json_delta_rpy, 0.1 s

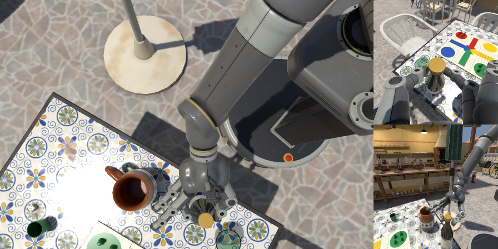R 57 594 236, -59 57 -57, 70 72 0, 32, tips 0 -29 176, 30 121 160, 0 26 178, -30 121 161. Camera 178 539 960, 9 -11 -99, -75 -67 1

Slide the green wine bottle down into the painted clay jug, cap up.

{"arm": {"grip": 0.14, "thumb": {"thumb_x": 0.0, "thumb_y": -4.7, "thumb_z": -0.9}, "middle": {"middle_x": 0.0, "middle_y": 2.8, "middle_z": -1.9}}}
